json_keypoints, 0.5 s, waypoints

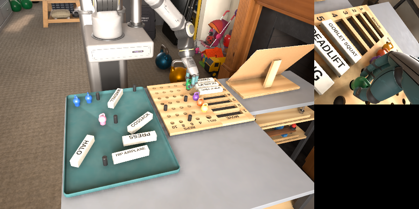R 344 300 51, -19 -1 -98, 98 10 -19, 20, tips 13 23 104, 18 55 105, 3 55 105. Base. Camera 1096 -95 548, -76 26 -60, 29 96 5
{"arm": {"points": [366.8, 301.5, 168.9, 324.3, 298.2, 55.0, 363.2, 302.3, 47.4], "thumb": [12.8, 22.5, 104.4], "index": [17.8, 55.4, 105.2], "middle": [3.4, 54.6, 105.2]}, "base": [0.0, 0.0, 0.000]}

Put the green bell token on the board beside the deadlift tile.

{"arm": {"points": [366.8, 301.5, 159.0, 331.4, 298.9, 43.6, 356.1, 301.6, 38.8], "thumb": [13.1, 29.7, 102.9], "index": [17.4, 51.6, 104.2], "middle": [3.6, 52.1, 104.9]}, "base": [0.0, -0.2, 0.000]}
